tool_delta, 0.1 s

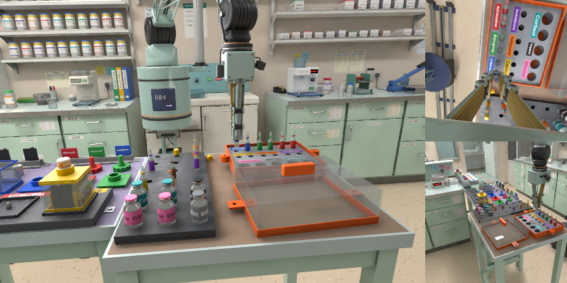R 70 213 816, -1 100 1, 8 1 -100, 15. Base. Camera 306, -1 29 96, 100 3 0

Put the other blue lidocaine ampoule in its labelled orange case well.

R500500506499501500496 B500500500
